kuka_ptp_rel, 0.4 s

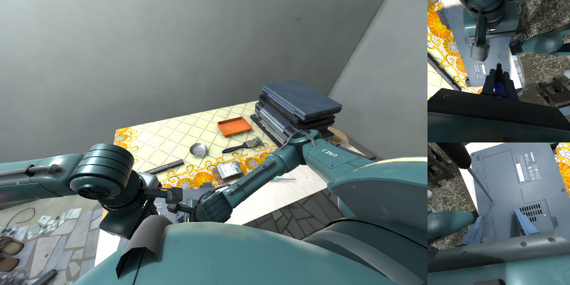R joints 59 31 -108 126 28 -51 35, 264 32 39, 15 56 -82, 97 -25 1, 66. L joints 82 31 -87 136 84 -95 -19, 269 76 191, 1 0 -100, -83 56 0, 17. Torso joints 382. Base. Head -20 45. Camera 105 -28 573, 67 -24 -71, -34 -94 0

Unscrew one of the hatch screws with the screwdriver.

R: GRIP(65.7)
L: PTP_REL {A1 -2.60, A2 -0.49, A3 2.22, A4 0.48, A5 -0.87, A6 -2.42, A7 51.97}
L: GRIP(0.0)
